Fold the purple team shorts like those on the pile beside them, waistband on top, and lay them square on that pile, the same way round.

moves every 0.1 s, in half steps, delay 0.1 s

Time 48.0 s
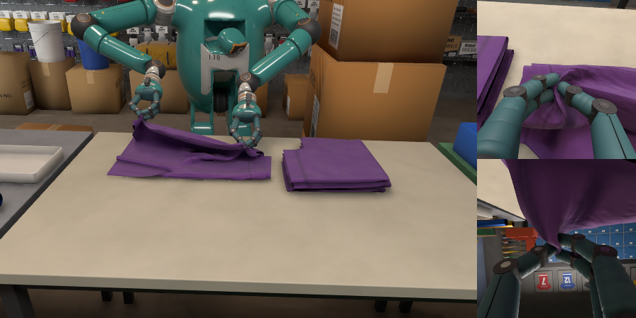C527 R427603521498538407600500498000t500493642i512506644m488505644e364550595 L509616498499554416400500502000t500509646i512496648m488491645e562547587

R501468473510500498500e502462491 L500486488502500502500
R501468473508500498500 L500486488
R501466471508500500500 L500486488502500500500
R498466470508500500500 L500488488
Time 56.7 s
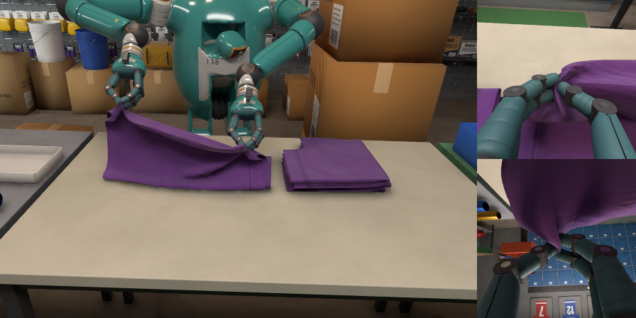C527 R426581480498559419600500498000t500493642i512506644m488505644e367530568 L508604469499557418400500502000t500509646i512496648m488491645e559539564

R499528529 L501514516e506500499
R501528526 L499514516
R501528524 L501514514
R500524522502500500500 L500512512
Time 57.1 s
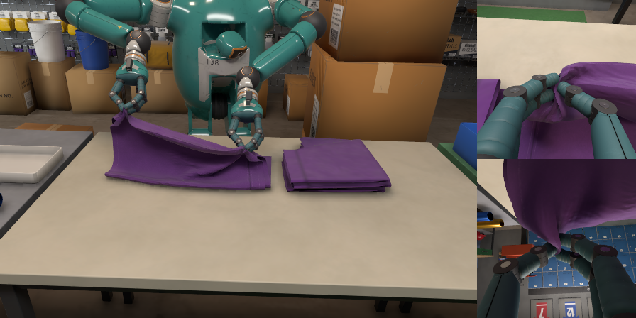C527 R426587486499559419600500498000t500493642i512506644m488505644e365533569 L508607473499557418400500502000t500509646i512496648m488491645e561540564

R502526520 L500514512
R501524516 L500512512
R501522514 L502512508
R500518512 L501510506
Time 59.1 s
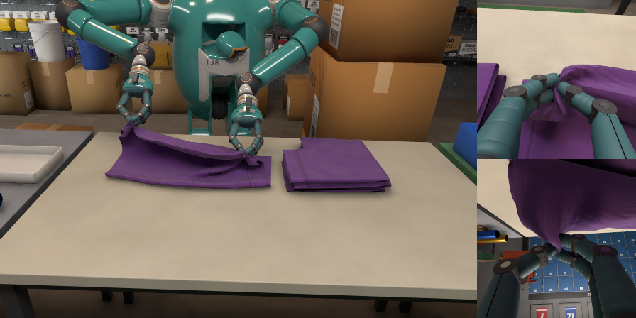C527 R426600497499561421600500498000t500493642i512506644m488505644e363537571 L509613479499557418400500502000t500509646i512496648m488491645e564544565

R499524527502500500500 L500510512
R499524529502500500500 L500512512
R499524529502500502500 L500510512
R499524529504500501500 L500510512
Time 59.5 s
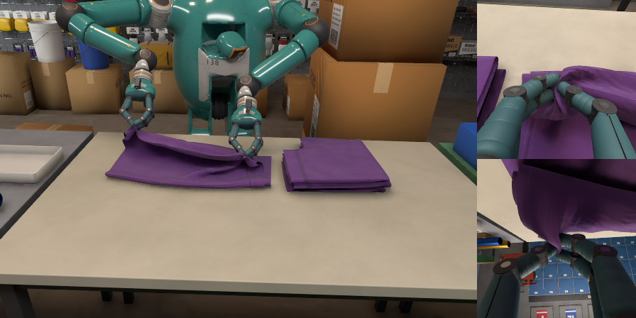C527 R426605503499563422600500498000t500493642i512506644m488505644e362540572 L509615481499557418400500502000t500509646i512496648m488491645e564545565

R500526531 L502512512
R500526531502500500500 L501512514
R500526531504500499500 L501512514
R498526531 L502510512
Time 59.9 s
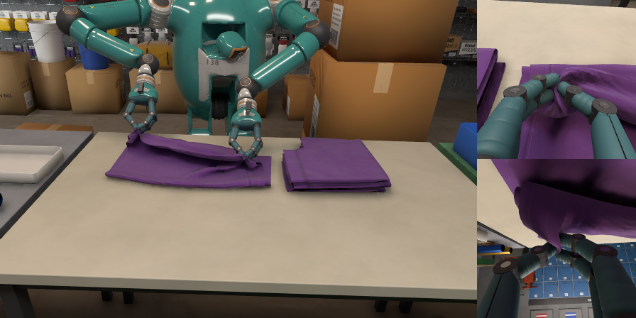C527 R427611510499564423600500498000t500493642i512506644m488505644e362543573 L509618484498557418400500502000t500509646i512496648m488491645e565547566

R498526531504500499500 L502512512
R500526531 L502510512
R499524529502500502500 L502510512t500482491i500517492m500508497
R499524529504500501500 L504512511t500479489i500519490m500510496
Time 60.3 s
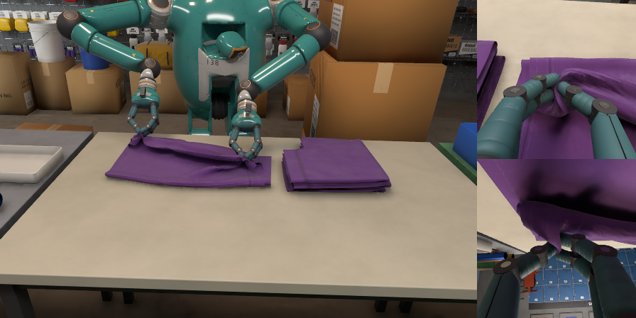C527 R427617517499566425600500498000t500493642i512507644m488505644e361546575 L509620487498557418400500502000t500509646i512496648m488491645e566548566

R499522527m500482491 L504512511t500476486i500522488m500513494
R499522525504500501500 L504510511t500474484i500524486m500515493e500500502
R498520523 L504508509500498500500t500471482i500526485m500516492e498496500
R496520523i500480490 L504506507t500469479i500529483m500518490e498496500
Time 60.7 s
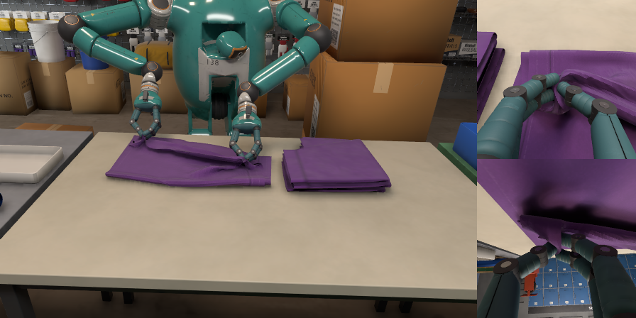C527 R427621522499568426600500499000t500493642i512507644m488505644e361549576 L509623490498557418400500502000t500508646i512496648m488492645e567550567

R496520521504500499500 L504508507e498494498
R497514517 L505506505e495488495
R497512517 L505504503e493488495
R497510515502500502500i500479489 L505504503e495490497
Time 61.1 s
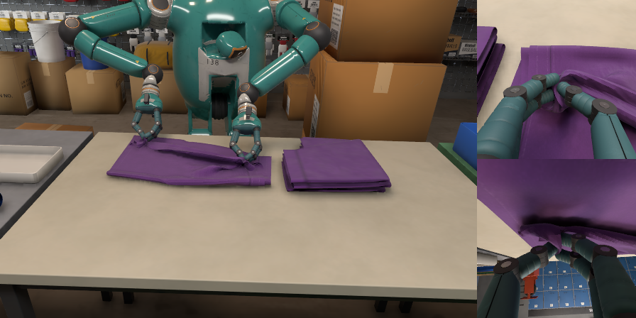C527 R427625526500569427600499499000t500493642i512508645m488505644e361551577 L509624492498557418400500502000t500508645i512496648m488492644e566548567

hold
R496504503
hold
hold
R498502502t500522486i500479489 L502500498t500470480i500528483m500517491
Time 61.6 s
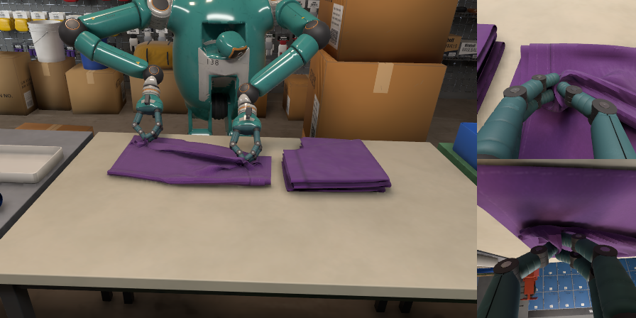C527 R427626527500569428600499499000t500494642i512508645m488505644e361552577 L509625492498557418400500502000t500508645i512496648m488492644e566547566

R500502502t500513493i500489494m500492496 Lt500481488i500516490m500508495
Rt500492501i500508500m500511502 L502500498t500504497i500492497m500491500
R498500502t500477503i500521501m500524503 Lt500521500i500476499m500479502
R499500504t500473503i500522501m500526503 L502500500t500524501i500475500m500477503
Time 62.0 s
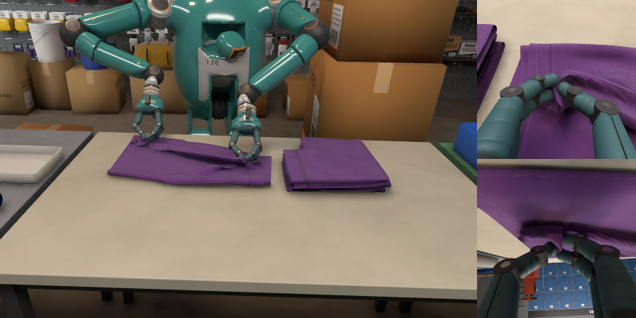C527 R427626528499569428600499499003t500491642i512512646m488509644e361553577 L509625492499557418400500502002t500510644i512493646m488488644e565547566

Rt500480502i500518501m500518501 L498500502t500523501i500478500m500484502
R500500502t500492500i500508500m500507500 L499500504t500509501i500490500
Rt500499500i500502500 Lt500501500m500498500
R500498502 L500500502t500499500i500501500m500501500
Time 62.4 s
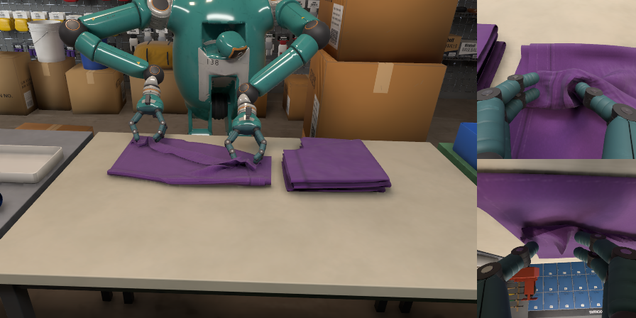C527 R427626528499569428600500499046t500468645i512531646m488531647e361553577 L509624493499557418400500501047t500534645i512469646m488470647e565547566

R500498502i500499500 L498500502t500496499i500504499m500504499e496492499
R500500502 L498500502t500493499i500507499m500507499
L498500502
hold
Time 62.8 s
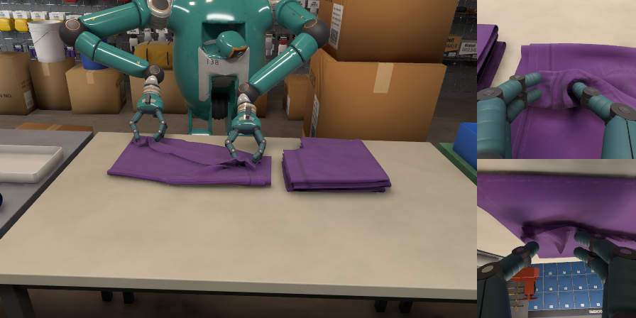C527 R427626529499569428600500499045t500468645i512531646m488530647e361553577 L509624493499557418400500502038t500528645i512474646m488474646e565546566

Li500502500m500503500
hold
Lt500500501i500501501
Lt500501501m500500501
hold
L500498500i500501500m500501500
Lt500499500
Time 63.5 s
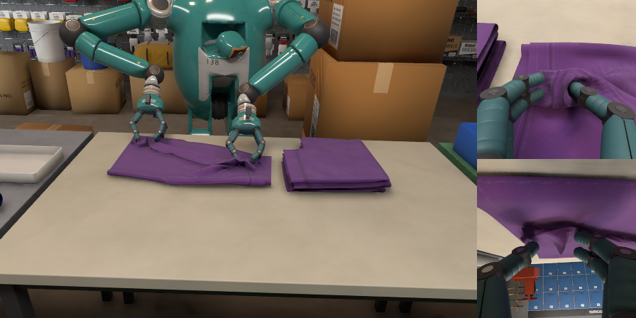C527 R427626529499569428600500499045t500468645i512531646m488530647e361553577 L509625493499557418400500501033t500527645i512477646m488477647e565546566

hold
hold
R499496504502500500500 L499496506502500500500
R498492511504500501500 L501494514
R499486515506500501500 L502490518502500500500
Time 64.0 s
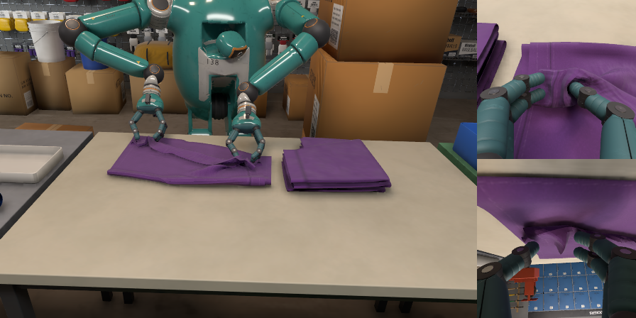C527 R427625529499570429600500499045t500468645i512531646m488530647e360552577 L509624494499558418400500502031t500526645i512477646m488478646e565546566

R499484515506500501500e497478496 L502488520504500501500
R498482511506500501500 L502484520504500501500t500503500i500495500m500495500
R499482506510500500500 L502484520506500499500t500506500i500493500m500492500
R500480502512500500500 L502480518506500499500i500493500
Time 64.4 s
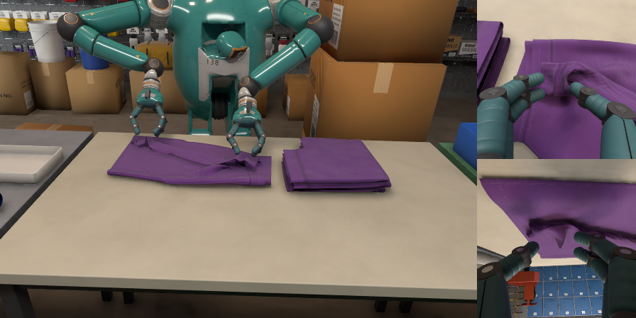C527 R427622532499574433600500499045t500468645i512531646m488530647e360548577 L509621499499560420400500502035t500527645i512475646m488476646e568543566

R500478500514500499500 L503478514508500500500
R500478500516500499500 L502478512510500500500
R500476498514500499500 L502476510510500500500e502464502
R499476496514500499500 L504476507510500500500e502462502
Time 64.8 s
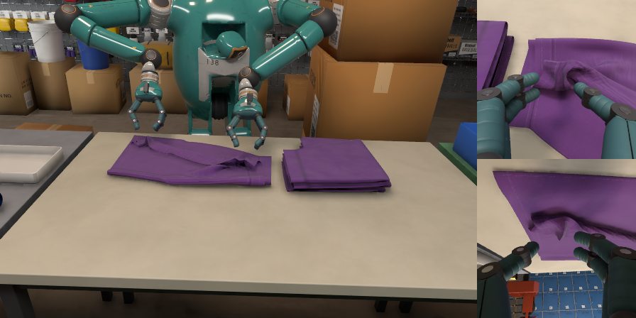C527 R427617533499581441600500498045t500468645i512531646m488530647e359542577 L510616502499565424400500502045t500532645i512470646m488470646e570537567

R499478496515500501500 L502474508510500500500
R500480498515500501500 L502476508510500500500
R501478496514500499500 L501474504508500500500
R501480494512500500500 L501478504508500498500
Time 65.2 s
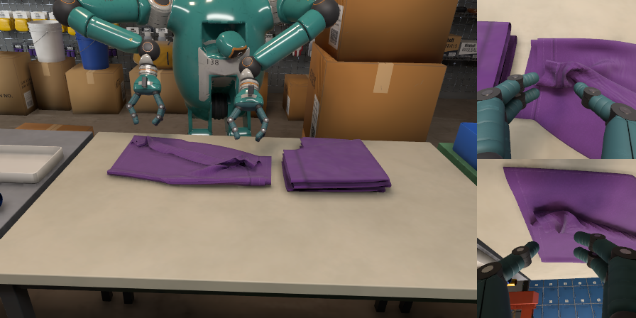C527 R427612532499587450600500498045t500468645i512531646m488530647e359536577 L510611503499570429400500502045t500532645i512469646m488470646e570530567

R499484496510500500500 L500480502508500498500
R500488498510500500500 L500484500506500501500
R501490496 L500486500504500501500
R502494498504500499500 L500492500
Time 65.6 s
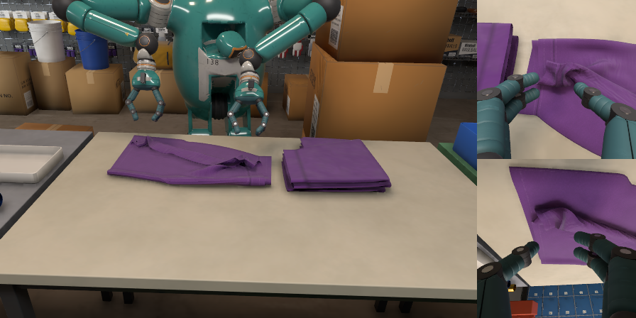C527 R427609531499590457600500499045t500468645i512531646m488530647e359532577 L510607504499574433400500502045t500532645i512469646m488470646e571525568

hold
hold
hold
R501500496500502500500t500491500i500509500m500509500 L499500496502502500500t500509500i500491500m500491500
R502500491502504500500t500483500i500517500m500517500 L496500493t500517500i500483500m500482500
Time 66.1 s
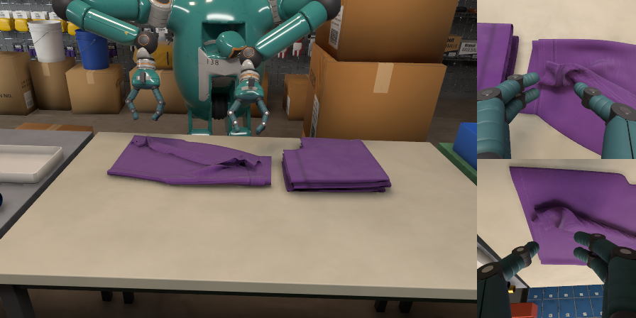C527 R427609531500591458600500498045t500468645i512531646m488530647e359531576 L510606504499574433400500502045t500532645i512469646m488470646e571524568

R506500487506504499500t500476500i500524500m500524500 L494500489504502499500t500524500i500476500m500476500
R507500484506504499500t500473500i500527500m500527500 L491500487506504499500t500525500i500473500m500473500
R507502484506506499500t500482500i500521499m500521499 L491500485506504499500t500519500i500478500m500478500
R507502482506508501500t500487499i500512499m500512499 L493502485506504499500t500513500
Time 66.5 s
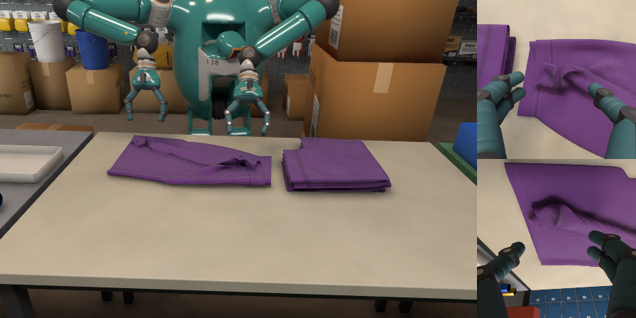C527 R428609529499592461600499495092t500445646i512554647m488554647e361532574 L509606502497576436400500504092t500555646i512446647m488446647e569524567

R508500480508508498500t500494500 L491502485506506499500t500508500
R508500480508508498500 L491502483506506499500
R508502480510508498500t500500501 L490502482508506498500t500501500
R510502478510508498500t500501500 L490504482508506498500
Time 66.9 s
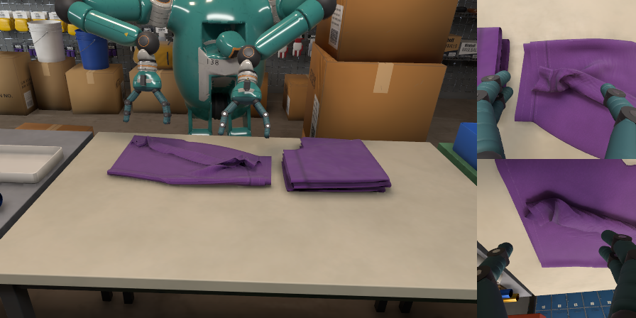C527 R429609525497594466599499489116t500432646i512565646m488565646e364533570 L507607498496579439400501508119t500569646i512433647m488433647e567523566

R510502478510508498500 L490504480508508498500
R508504478510510498500 L490504480508508498500e478498494
R508504478510510498500 L488504480508508498500
R508506480510510498500 L490504480508508498500
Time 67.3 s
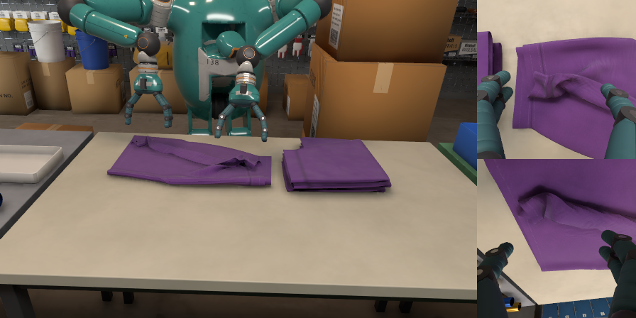C527 R431610520497597474598498482115t500433646i512566646m488565646e368534566 L505608494494583445401501513119t500569646i512433647m488433647e562523565

R508506480510510498500 L492506479508506498500
R508506478510510498500 L492508479510506498500
R508506478512510498500 L490508480510508498500
R508506480512510498500 L490508482508508498500
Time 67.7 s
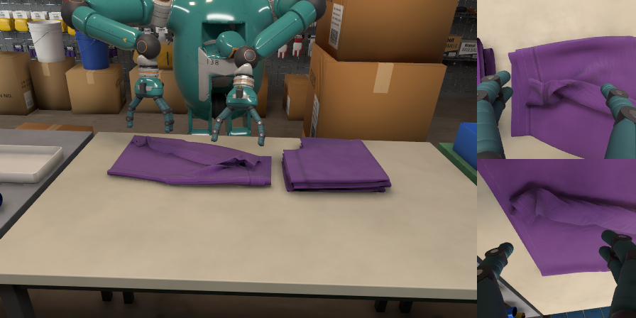C527 R433611516496598482597499475115t500433646i512566646m488565646e372536562 L503609490492587451402502519119t500569646i512433647m488433647e558526564

R507506482510510498500 L492510481506508497500
R505508483510510498500 L492512479506506497500
R505510483508510498500e518502486 L492516479506506497500
R505514483507510496500 L492520479506506497500
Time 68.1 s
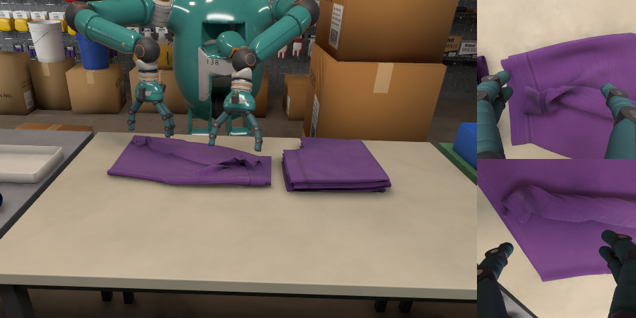C527 R435613512497600491594500467115t500433646i512566646m488565646e377538559 L501611486491589456403502525119t500569646i512433647m488433647e553531563

R505516485507510496500 L492520481504506497500
R503518485506510497500 L495520485504504497500
R502520489506510497500 L496522489504504497500
R502522491506510497500 L496522493504504497500
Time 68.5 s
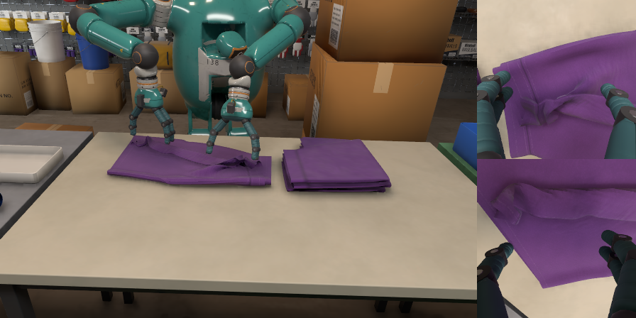C527 R436616508499600496592500460115t500433646i512566646m488565646e380540557 L499616482491591460404503529119t500569646i512433647m488433647e547537562

R501522494504506497500 L500522498
R502522498502504498500 L500522500
R500522500502502500500 L502522500
R500522500 L500522500
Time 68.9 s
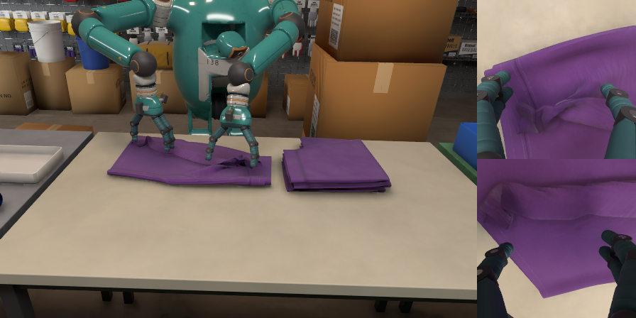C527 R436621507501600499589499455115t500433646i512566646m488565646e382543556 L499621481492592462405504531119t500569646i512433647m488433647e543542562

R500520500 L500520500
R500518500 L500516500
R500510500 L500508500
hold
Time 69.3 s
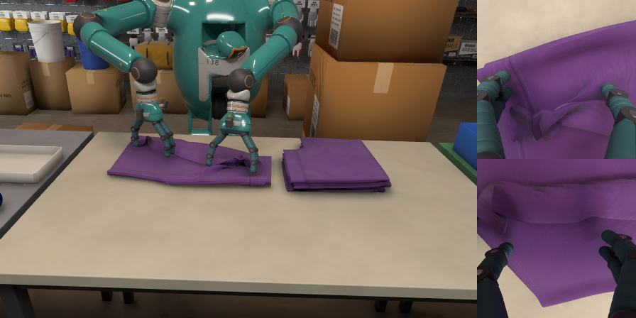C527 R436625507501600500589500455115t500433646i512566646m488565646e383546555 L499625481492592462405504530119t500569646i512433647m488433647e542545562

L500500500
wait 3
R500502500
L500502500
hold
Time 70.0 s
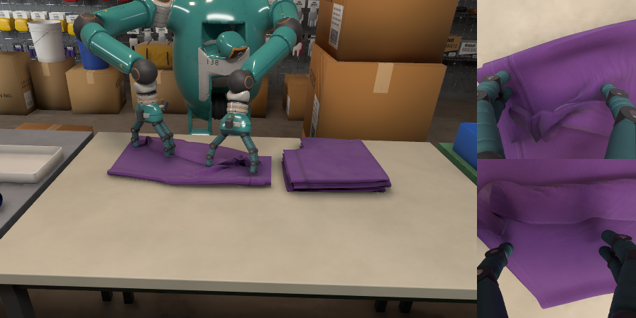C527 R436626507501600500589499455115t500433646i512566646m488565646e383546555 L499625481492592462405504530119t500569646i512433647m488433647e542545562

R500502500
L500500498
hold
hold
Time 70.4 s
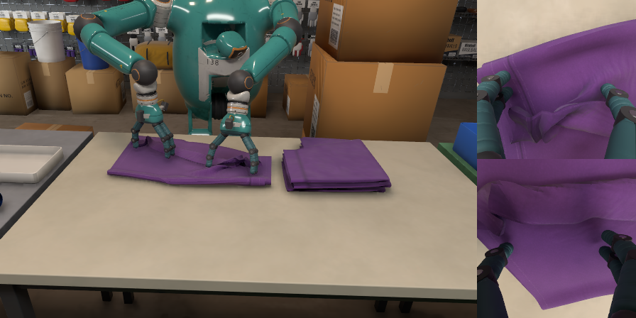C527 R436626507501600500589499455115t500433646i512566646m488565646e383546555 L499626481492592462405504530119t500569646i512433647m488433647e542545562

R500502500 L500502500
hold
hold
R500502500
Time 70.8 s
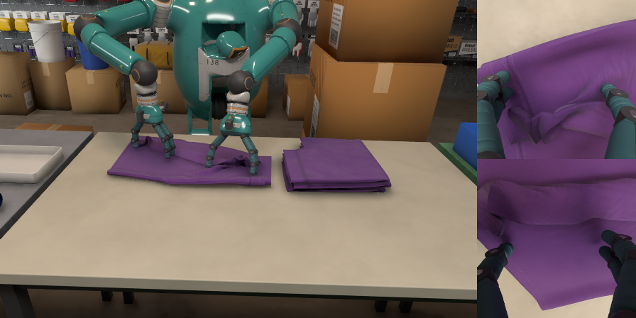C527 R436627507501600500589499455115t500433646i512566646m488565646e383546555 L499626481492592462405504530119t500569646i512433647m488433647e541546562

L500500498
hold
L500502500
R500502500
hold
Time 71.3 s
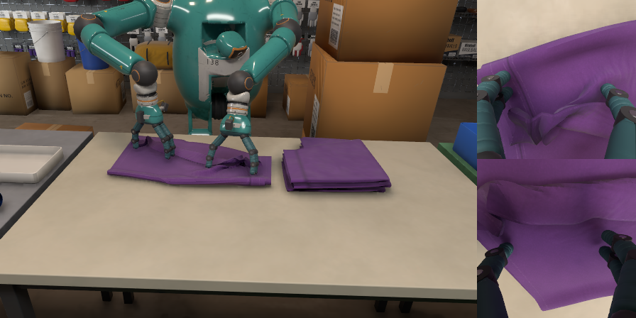C527 R436627507501600500589499455115t500433646i512566646m488565646e383546555 L499626481492592462405504530119t500569646i512433647m488433647e541546562

hold
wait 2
L500502500
R500502500
L498502498
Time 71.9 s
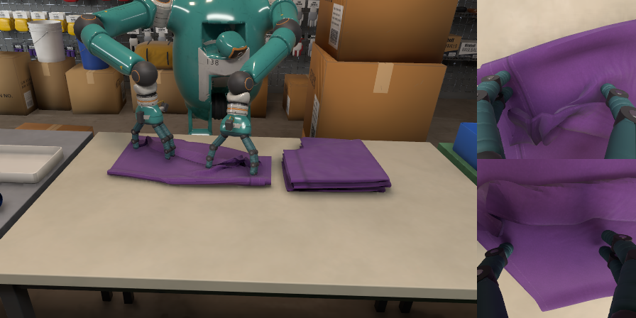C527 R436627507501600500589499455115t500433646i512566646m488565646e383547555 L499626481492592462405504530119t500569646i512433647m488433647e541546563

R500504500 L500502498
hold
R500502500
R500502500 L500502498
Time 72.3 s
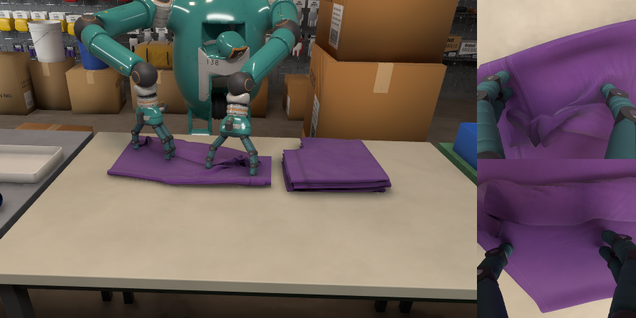C527 R436628507501600500589499455115t500433646i512566646m488565646e383547555 L499627480492592462405504530119t500569646i512433647m488433647e541547563

hold
R500502500
R500502500 L500502500
R500504500
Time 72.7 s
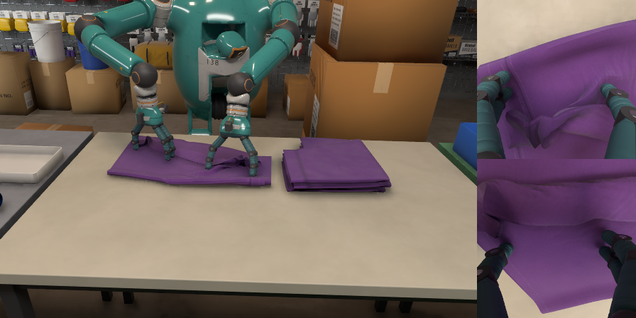C527 R436628507501600500589499455115t500433646i512566646m488565646e383547555 L499627480492592462405504530119t500569646i512433647m488433647e540547563

L500502500
R500502500 L500502498
R500502500
R500504500 L500502500
